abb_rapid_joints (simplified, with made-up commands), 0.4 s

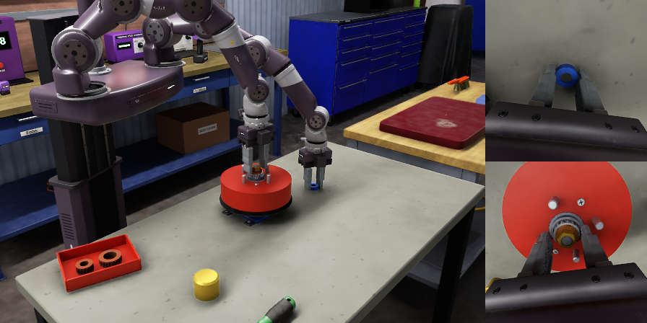R joints -33 48 31 72 0 29 63, 431 49 141, -1 0 -100, 50 86 -1, 44. L joints 7 81 26 34 0 39 -55, 554 247 15, 0 0 -100, 74 67 0, 32. Torso joints 912. Base. Camera 869 -1058 668, -36 84 -40, 92 39 -1
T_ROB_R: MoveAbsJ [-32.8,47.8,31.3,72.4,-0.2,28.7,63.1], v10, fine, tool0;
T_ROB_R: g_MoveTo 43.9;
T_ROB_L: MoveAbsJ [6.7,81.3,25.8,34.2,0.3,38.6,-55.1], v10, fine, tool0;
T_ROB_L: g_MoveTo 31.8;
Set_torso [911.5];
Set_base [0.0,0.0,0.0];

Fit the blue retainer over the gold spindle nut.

T_ROB_R: MoveAbsJ [-32.5,45.0,31.3,74.3,-0.2,29.7,63.2], v50, fine, tool0;
T_ROB_L: MoveAbsJ [6.2,74.6,29.3,38.6,0.3,37.4,-54.5], v80, fine, tool0;
T_ROB_L: g_MoveTo 0.0;
Set_base [0.1,0.0,0.0];
